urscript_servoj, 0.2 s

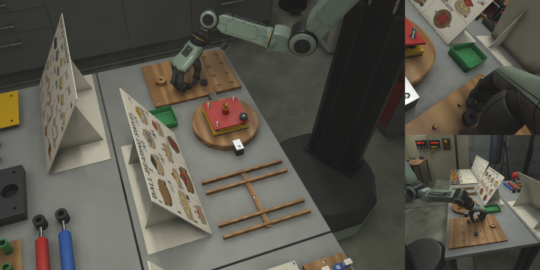R joints 64 20 81 30 -78 -54, 434 -465 20, 0 0 -100, 98 -18 0, 40, tips 19 26 148, 31 85 150, 8 85 150, -13 48 80. Torso joints 710. Base. Camera 1275 382 1071, -49 -45 -75, -67 75 -2
servoj([1.1115, 0.3495, 1.4058, 0.5186, -1.3662, -0.9395])
rq_move(167)
set_thumb([0.019, 0.026, 0.148])
set_index([0.031, 0.085, 0.150])
set_middle([0.008, 0.085, 0.150])
set_ring([-0.013, 0.048, 0.080])
set_torso([0.710])
set_base([0.000, 0.000, 0.0000])

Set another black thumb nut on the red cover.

servoj([1.1114, 0.3490, 1.4066, 0.5183, -1.3662, -0.9394])
rq_move(182)
set_thumb([0.019, 0.030, 0.148])
set_index([0.031, 0.082, 0.150])
set_middle([0.008, 0.081, 0.150])
set_base([0.000, 0.000, 0.0001])
